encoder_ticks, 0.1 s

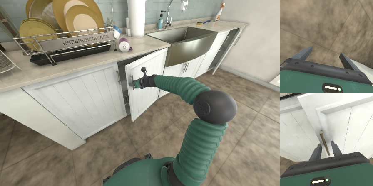R joints 53 20 46 105 51 16 104, 657 -236 731, 80 24 -55, 28 -96 0, 38. L joints 129 53 22 137 -25 -8 24, 76 486 322, 33 15 -93, 84 40 36, 110. Torso joints 205. Base. Head -26 45. Camera 105 -35 1195, 64 -31 -70, -43 -90 0
2651,2272,2572,3241,2627,2228,3235,38,3516,2656,2300,3605,1769,1952,2322,110,205,0,0,2048,1755,2556

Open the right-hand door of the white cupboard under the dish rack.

2646,2269,2567,3241,2622,2230,3240,38,3516,2655,2300,3605,1769,1951,2322,110,205,0,0,2048,1755,2556
